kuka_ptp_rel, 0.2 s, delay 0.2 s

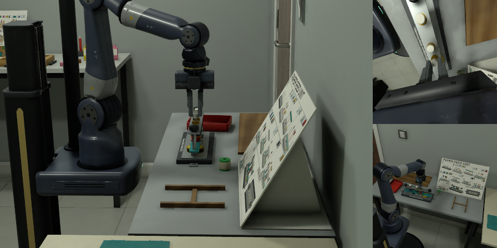R joints 23 8 97 0 76 67, 370 -132 124, 0 0 -100, 100 0 0, 16. Torso joints 340. Base. Camera 464 -1880 570, -7 96 -27, 100 6 -2

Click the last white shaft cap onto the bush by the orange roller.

PTP_REL {A1 0.01, A2 0.16, A3 0.12, A4 0.00, A5 -0.28, A6 -0.01}
GRIP(0.0)
